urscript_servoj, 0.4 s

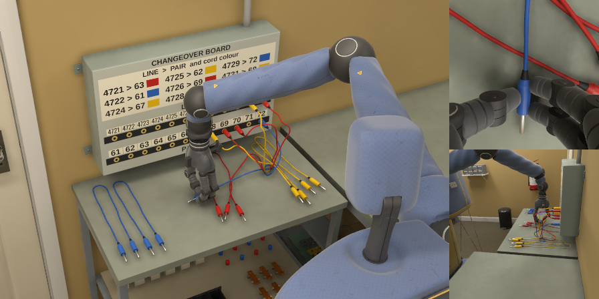R joints 110 16 -125 86 -63 23 -30, 848 -67 21, -5 0 -100, -99 -15 5, 7, tips 0 -15 174, 15 14 177, -15 15 177. Torso joints 596. Base. Camera -484 616 1312, 69 -40 -60, -48 -88 3
servoj([1.9219, 0.2849, -2.1855, 1.5051, -1.1021, 0.4073, -0.5225])
rq_move(243)
set_thumb([0.000, -0.015, 0.174])
set_index([0.015, 0.014, 0.177])
set_middle([-0.015, 0.015, 0.177])
set_torso([0.596])
set_base([0.000, 0.000, 0.0000])

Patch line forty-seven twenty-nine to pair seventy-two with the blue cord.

servoj([1.9410, 0.3309, -2.1869, 1.5533, -1.0903, 0.3520, -0.5222])
rq_move(255)
set_thumb([0.000, -0.003, 0.169])
set_index([0.015, 0.003, 0.173])
set_middle([-0.015, 0.004, 0.173])
set_base([0.000, 0.000, 0.0001])
